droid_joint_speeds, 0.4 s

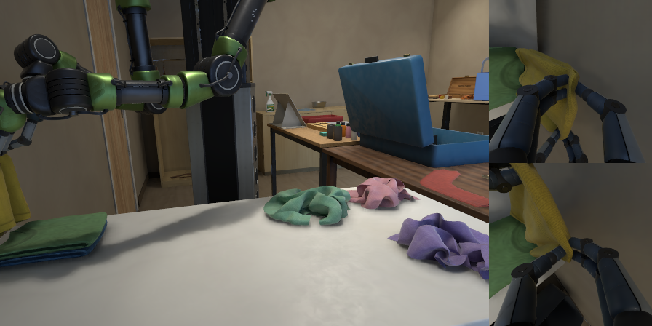R joints 24 -12 130 17 -100 61, 439 -393 1046, 42 -52 -74, -9 -84 54, 3, tips 0 -14 144, 12 5 147, -12 6 148. L joints -43 26 66 72 -25 110, 555 -343 1046, 24 -66 -71, 32 -64 70, 4, tips 0 12 145, 12 -9 146, -12 -9 145. Torso joints 757. Base. Camera 1033 303 1149, -95 -19 -24, -18 98 -4

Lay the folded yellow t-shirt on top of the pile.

[-0.12, -0.15, -0.06, -0.04, 0.23, 0.04, 1.00, 0.000, 0.000, 0.000, 0.000, 0.000, 0.000, 0.000, 0.000, 0.000, 0.03, -0.11, 0.00, 0.25, -0.01, -0.28, 1.00, 0.000, 0.000, 0.000, 0.000, 0.000, 0.000, 0.000, 0.000, 0.000, 0.000, 0.000, 0.000, 0.000]
